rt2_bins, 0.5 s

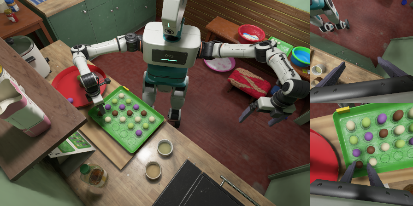R 446 -356 104, 1 0 -100, 80 60 1, 44. L 499 441 271, 0 0 -100, 0 100 0, 128. Base. Camera 918 -14 989, -53 -4 -85, -12 99 4

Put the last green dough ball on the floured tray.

0 64 66 128 126 128 128 167 128 128 128 128 128 128 0 128 128 128
